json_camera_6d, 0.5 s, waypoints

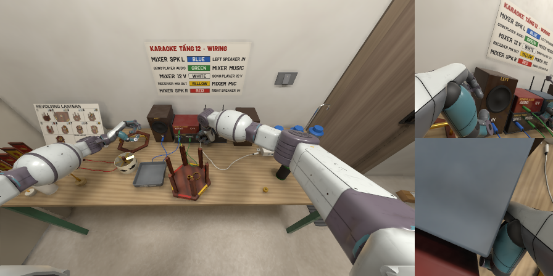R -51 22 971, -63 44 64, 77 48 43, 0, tips 20 45 132, 27 70 136, 9 55 79. L -414 -33 857, 82 20 54, 1 94 -35, 15, tips 24 -33 133, 26 -83 135, 9 -55 93. Base. Head 0 45. Camera 743, 0 -71 -71
{"right": {"position": [-0.051, 0.022, 0.971], "rotation": [0.119, -0.763, 0.635, 0.766, 0.478, 0.430], "gripper": 0.000, "thumb": [0.020, 0.045, 0.132], "index": [0.027, 0.070, 0.136], "middle": [0.009, 0.055, 0.079]}, "left": {"position": [-0.414, -0.033, 0.857], "rotation": [0.577, -0.291, -0.763, 0.008, 0.936, -0.351], "gripper": 0.015, "thumb": [0.024, -0.033, 0.133], "index": [0.026, -0.083, 0.135], "middle": [0.009, -0.055, 0.093]}, "base": [0.000, 0.000, 0.000], "head": [-0.001, 0.784]}

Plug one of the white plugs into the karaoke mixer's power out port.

{"right": {"position": [-0.051, 0.013, 0.978], "rotation": [0.116, -0.763, 0.635, 0.766, 0.476, 0.432], "gripper": 0.000, "thumb": [0.026, 0.059, 0.125], "index": [0.030, 0.055, 0.126], "middle": [0.009, 0.055, 0.079]}, "left": {"position": [-0.414, -0.032, 0.859], "rotation": [0.577, -0.293, -0.763, 0.008, 0.936, -0.353], "gripper": 0.015, "thumb": [0.024, -0.034, 0.133], "index": [0.025, -0.084, 0.135], "middle": [0.009, -0.055, 0.093]}, "base": [0.000, 0.000, 0.000], "head": [-0.002, 0.784]}
